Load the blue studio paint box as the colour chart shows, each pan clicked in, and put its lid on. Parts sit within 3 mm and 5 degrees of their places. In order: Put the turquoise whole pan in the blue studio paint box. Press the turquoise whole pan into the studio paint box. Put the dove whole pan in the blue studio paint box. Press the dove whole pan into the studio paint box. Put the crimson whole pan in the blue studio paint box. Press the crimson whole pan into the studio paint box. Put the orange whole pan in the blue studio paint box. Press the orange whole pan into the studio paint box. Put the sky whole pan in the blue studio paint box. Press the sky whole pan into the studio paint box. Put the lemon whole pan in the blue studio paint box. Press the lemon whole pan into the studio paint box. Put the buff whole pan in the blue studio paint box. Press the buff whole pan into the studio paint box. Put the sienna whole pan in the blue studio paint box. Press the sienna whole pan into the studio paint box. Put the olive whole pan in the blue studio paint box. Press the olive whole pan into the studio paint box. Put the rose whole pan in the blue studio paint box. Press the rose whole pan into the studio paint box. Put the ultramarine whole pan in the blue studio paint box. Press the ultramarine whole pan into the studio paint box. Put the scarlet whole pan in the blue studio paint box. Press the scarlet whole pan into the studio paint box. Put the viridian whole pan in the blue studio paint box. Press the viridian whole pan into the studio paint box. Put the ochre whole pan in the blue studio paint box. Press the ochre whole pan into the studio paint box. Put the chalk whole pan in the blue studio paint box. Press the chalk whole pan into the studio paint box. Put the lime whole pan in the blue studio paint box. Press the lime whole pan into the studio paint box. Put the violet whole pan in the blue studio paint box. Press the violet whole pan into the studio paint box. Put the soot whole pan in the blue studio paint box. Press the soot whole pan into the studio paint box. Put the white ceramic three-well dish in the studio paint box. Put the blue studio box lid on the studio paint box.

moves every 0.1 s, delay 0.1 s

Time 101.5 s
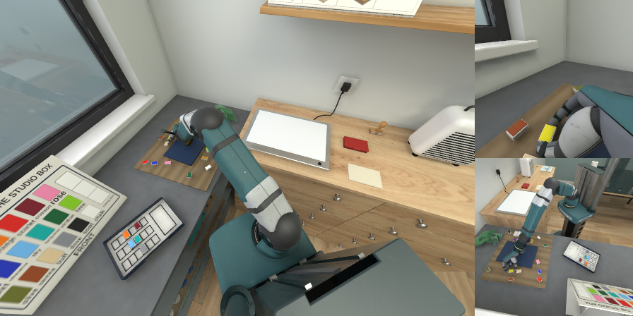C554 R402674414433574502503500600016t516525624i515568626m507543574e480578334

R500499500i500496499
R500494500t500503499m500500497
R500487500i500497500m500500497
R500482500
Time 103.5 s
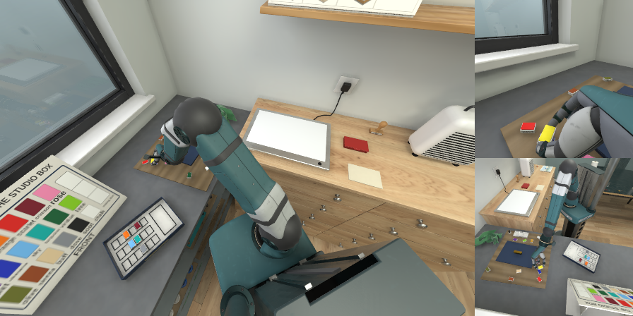C554 R395664362434574486479500598015t515525624i515566626m507544567e481557313

R488500430499488500500i501492498m500500498
R488500430499488500500
R489500430500487500500
R489500430500487500500
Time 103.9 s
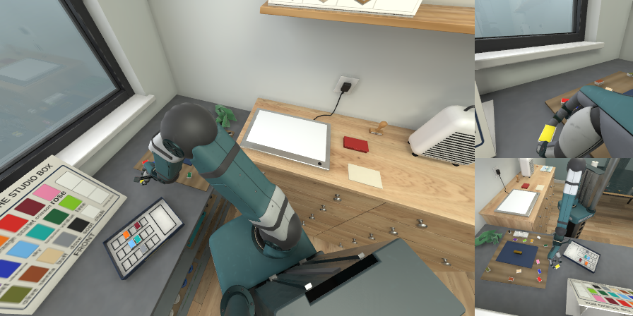C554 R391664334437574475463500593015t515526624i515566625m507544565e479553302

R488500430500486500500
R488500430499486500500
R488500429499486500500
R489500430499486500500
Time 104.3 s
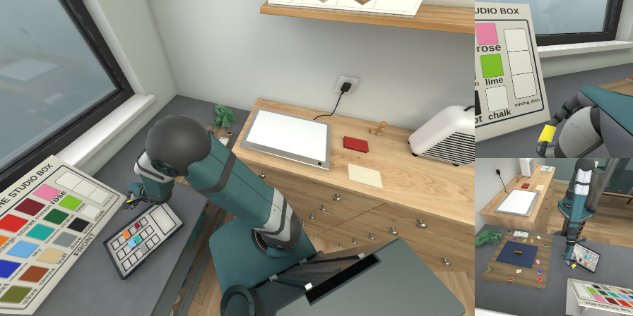C554 R387664307443574464447500584015t515526624i515566625m507544565e477551292

R490501432500486500500
R491502440500488500500
R492505450499490500500
R494511465499493500500
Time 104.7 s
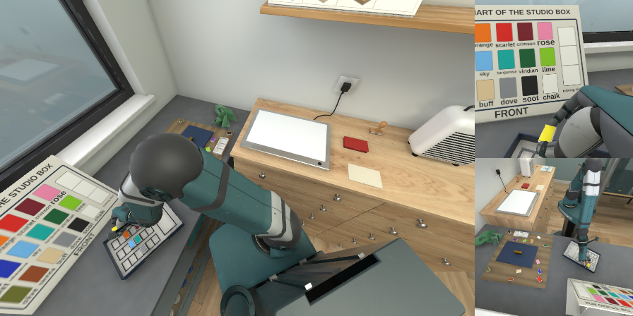C554 R383665280451574454432500573015t515526624i515566625m507544565e474552281

R497515478t501506499i501493499
R499512489500498500500t500504499i500495499m500500501
Rm500500502
hold
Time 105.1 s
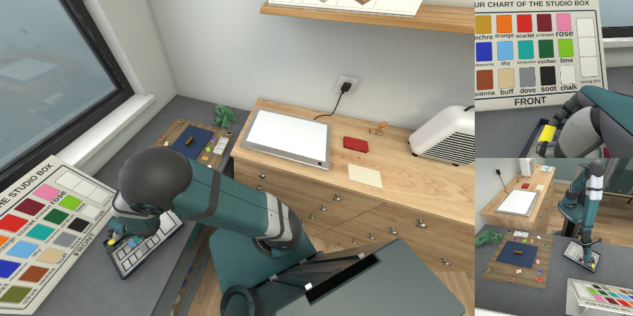C554 R383669274453574452429500570015t515525624i515566626m507544565e471555279

hold
R499505499
R499509500
R500510500t501505499i501496499m499500501
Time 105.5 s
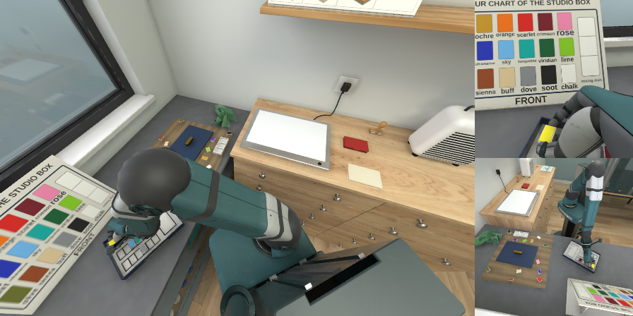C554 R382671274453574452429500570015t515525624i515566625m507544567e470555279

R501507500500500500500
R501504500
hold
hold
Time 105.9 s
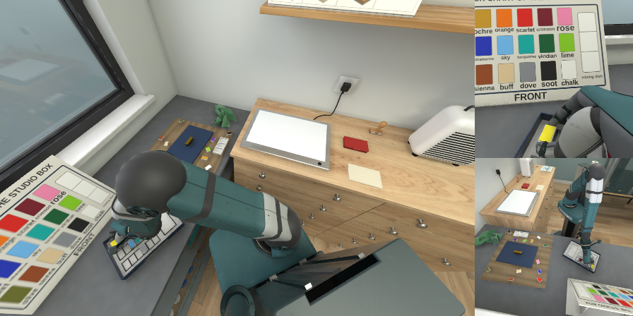C554 R382673274453574452429500570015t515525624i516566625m506544567e468557279

Rt500504500i500497500
Rt500501500i500499500
Rt500499500i500501500
Rt500497500i500503500
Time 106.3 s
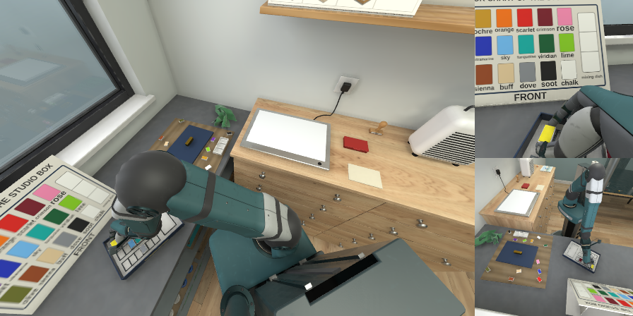C554 R382673274453574452429500570016t515524624i516566626m506544567e468557279

hold
hold
Rt500501500
Ri499504500
hold
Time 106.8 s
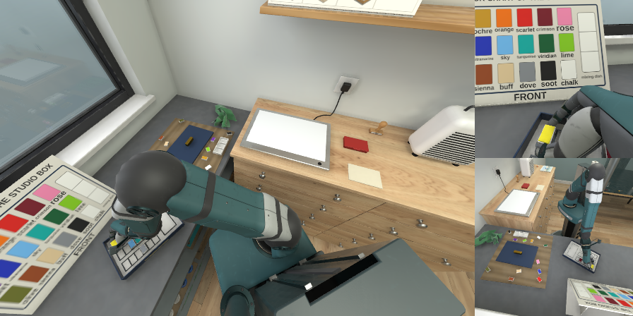C554 R383673274453574452429500570017t515523624i516566625m506544567e468557279

Ri499505500
hold
Ri499506500
hold
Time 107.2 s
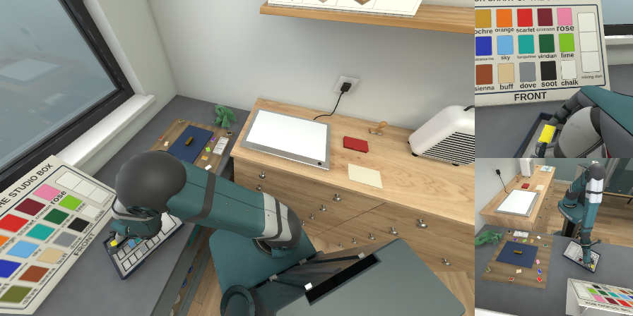C554 R383673274453574452429500570017t515523624i516567625m506544567e468557279

R500500499i499507500
R500499499500500499500
R501492498500500497500i499506501
R503485496500499493500i499505501
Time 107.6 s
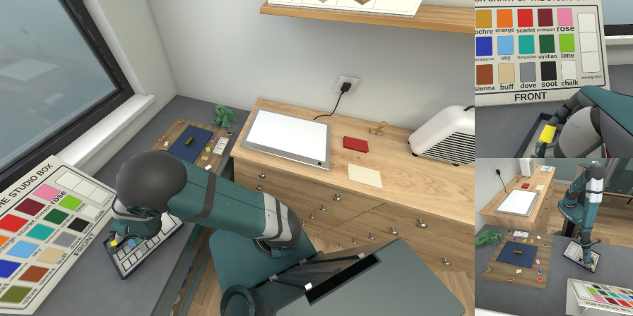C554 R383673274453574452428500570019t515523624i516570625m506544567e468557279

R507485491500498486500
R510490487500497481500i500499500m500499503
R507498491501497485500t500499500i500497500m500499505
R503504497m500500505
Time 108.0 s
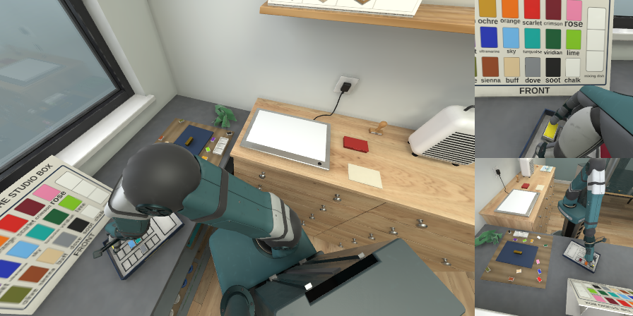C554 R386668270470582451428514568020t515523624i515574626m506544569e475551277

R500508500m500500503
R499508500m500500502
R500511500
R500513499
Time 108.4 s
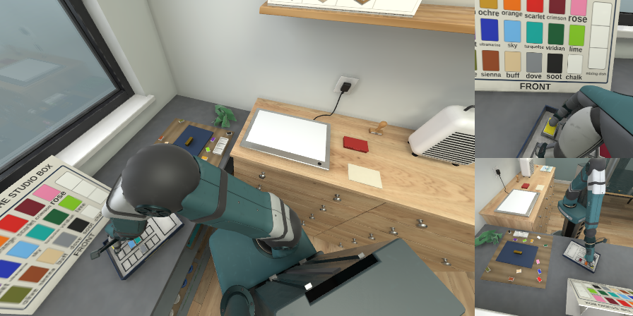C554 R386670271472583451427515567018t515523624i516569625m506543573e474551277

Ri499503500
Ri498505501
Ri498506501
Ri497507502
R502508497499501498500i497508502
R502497500i496509502
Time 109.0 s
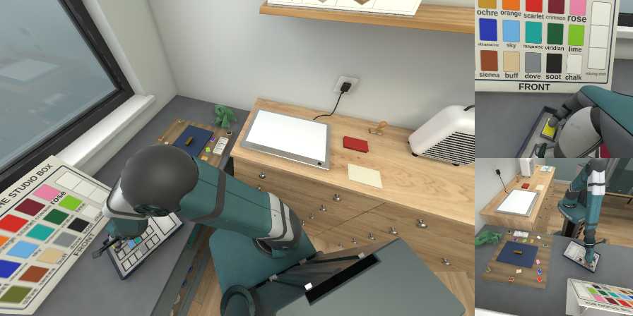C554 R385670271471583452427514567017t515523624i517567624m506543573e473552277

R503486506499502498500t500496500i496514501
R504481525499506500500i497514500m500500501
R506484544499510503500i500503500
R507492559499513504500i502496500
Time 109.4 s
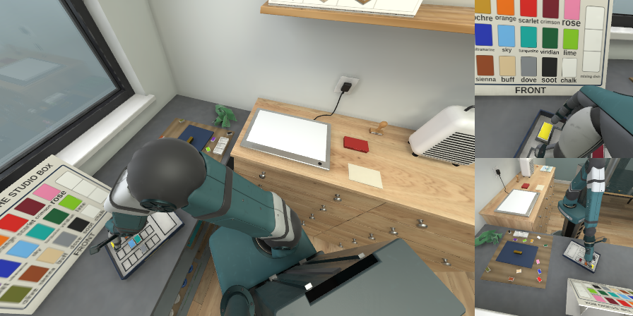C554 R387665278468582453432515571027t515520624i513581626m506543574e479548281

R508497566500514504500i502494500
R509500570500515504500
R509500572500515504500
R509501572501515504500
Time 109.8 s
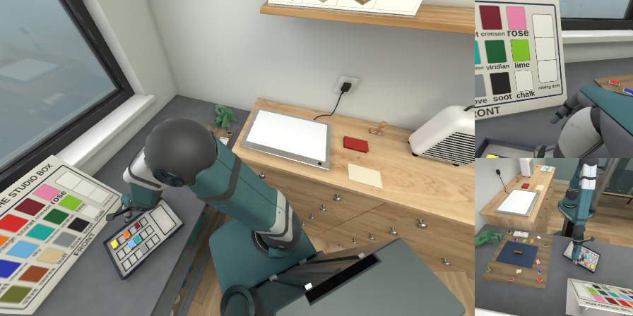C554 R389663300456580459444512582026t515519624i515576626m506543574e480548288

R510501572501515504500
R510501572501514504500
R509500572502514504500
R509501572502514504500
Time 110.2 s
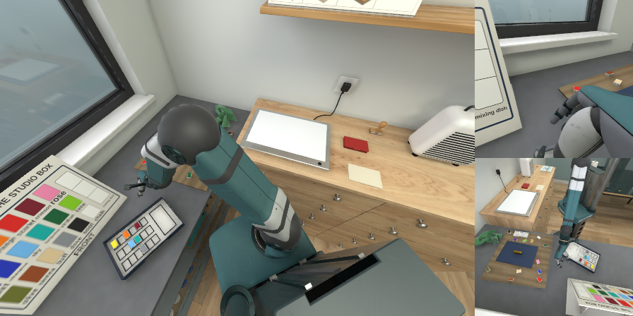C554 R393664332444577471464509593025t515519624i515575626m506543574e481551301

R510500573502513505500
R510501572502513504500
R510501572502512504500
R509501572503512504500
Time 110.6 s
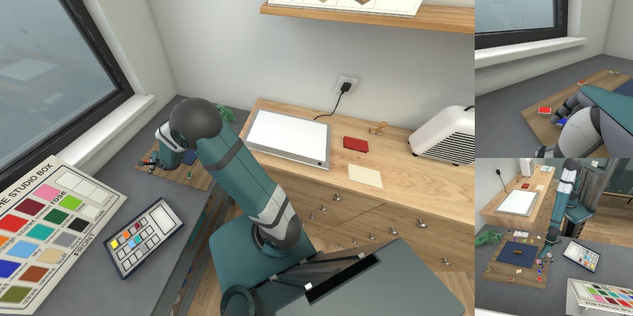C554 R395664357436575482478505598025t515519624i515575626m506543574e481554309

R509501571503511504500
R509502564502510504500
R508503555502508503500
R507507541502506502500
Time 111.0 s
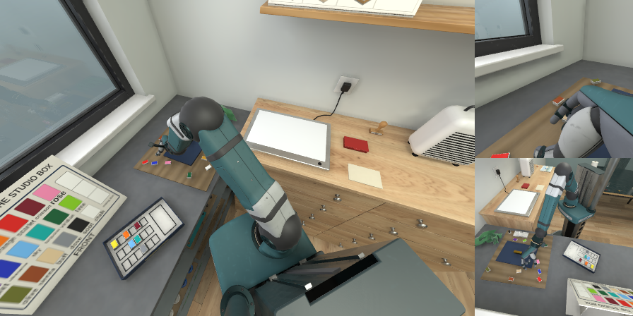C554 R398664387430571495495502600025t515519624i515575626m506543574e481563322

R505511528
R503509514501502501500
R502504506
hold
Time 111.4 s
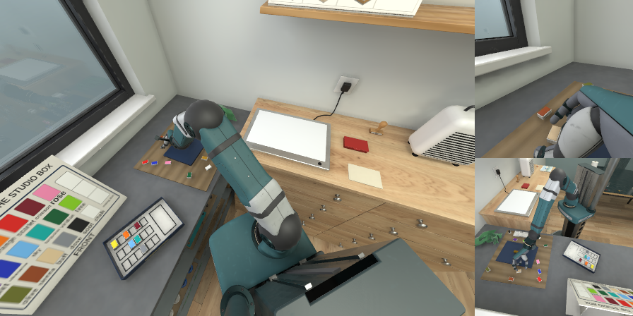C554 R399667396429570499499501600025t515519624i515575626m506543574e481567325

hold
hold
hold
R500502505500501502500t500502500i500497500
R501505510500503504500t500506499i500493499m500500498
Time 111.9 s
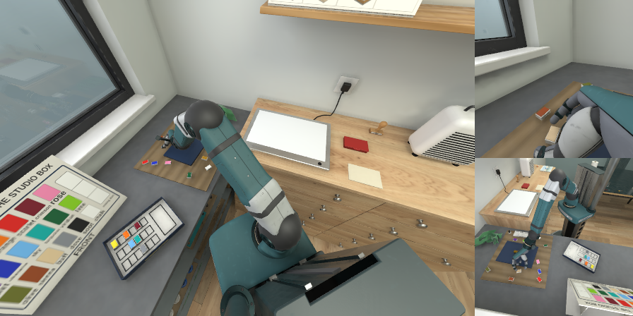C554 R400667397428570499499500600025t515519624i515575626m506543574e480568326

R501510512500503504500t500501500i500497500m500501500
R501512510500503504500t500505499i500494499m500500498
R500513505t500499500i500502500m500500501
R500513502m500500501
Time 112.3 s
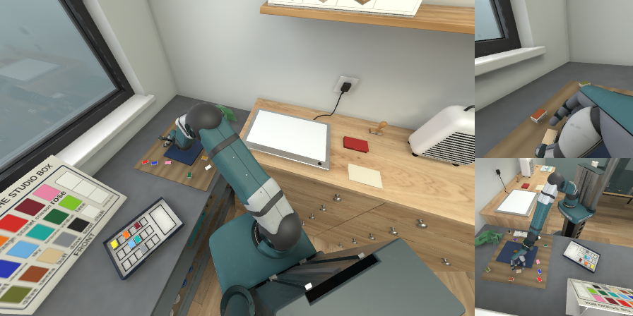C554 R400671401425566502503500600020t515522624i515571625m506543573e480572329

R500508501t500498501
hold
R501500500
Rt500505500i500496500
